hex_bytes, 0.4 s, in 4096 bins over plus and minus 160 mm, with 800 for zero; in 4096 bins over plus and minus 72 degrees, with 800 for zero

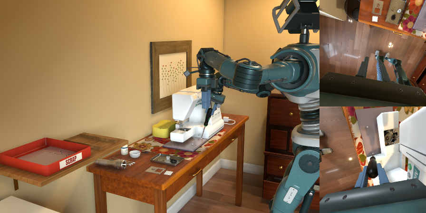R 283 433 1839, -25 95 17, -85 -30 43, 25. L 192 287 1350, 0 100 1, 49 0 87, 24. Base. Camera 1382, 0 21 98, 100 2 0

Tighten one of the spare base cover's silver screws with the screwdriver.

7F77F68038007FD2DFFF5800800800800800800C65800800800
